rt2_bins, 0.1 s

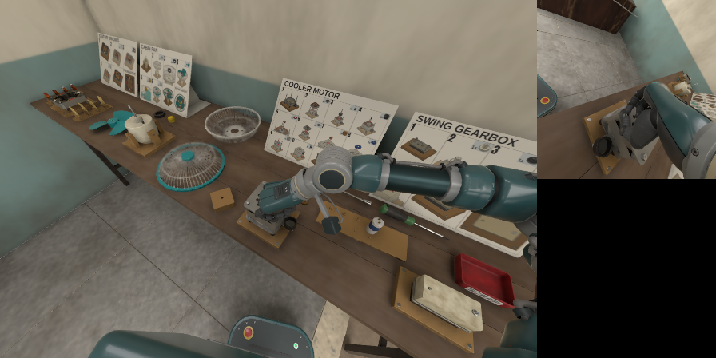R 374 52 115, 11 6 -99, -26 97 3, 0, tips 17 37 105, 18 57 109, 6 45 62, -10 43 56, -22 42 51. Base. Camera 130 13 566, 63 13 -76, 20 -98 0

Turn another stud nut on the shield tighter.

0 128 128 127 131 131 104 254 128 128 128 128 128 128 128 128 128 128 128 128 128 128 128 128 128 128
